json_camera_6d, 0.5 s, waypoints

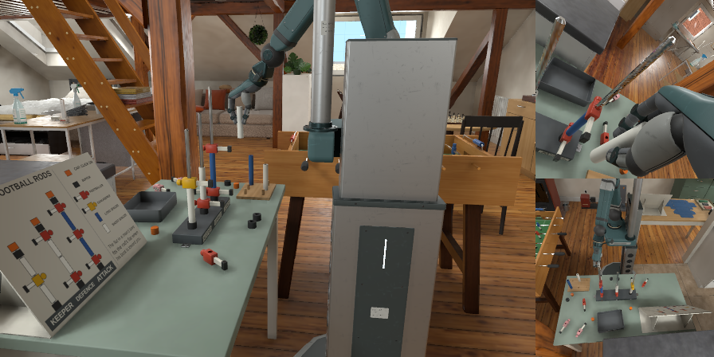R -92 -195 1324, 0 96 29, -89 -13 43, 11, tips 16 34 124, 22 61 125, 4 58 126. Base. Camera 504, 0 -96 -28
{"arm": {"position": [-0.092, -0.195, 1.324], "rotation": [-0.447, 0.260, -0.856, -0.894, -0.128, 0.429], "gripper": 0.011, "thumb": [0.016, 0.034, 0.124], "index": [0.022, 0.061, 0.125], "middle": [0.004, 0.058, 0.126]}, "base": [0.000, 0.000, 0.000]}

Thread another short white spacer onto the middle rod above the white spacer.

{"arm": {"position": [-0.147, -0.260, 1.234], "rotation": [-0.291, 0.278, -0.915, -0.957, -0.082, 0.280], "gripper": 0.000, "thumb": [0.017, 0.052, 0.117], "index": [0.021, 0.050, 0.121], "middle": [0.005, 0.051, 0.123]}, "base": [0.001, 0.000, 0.001]}
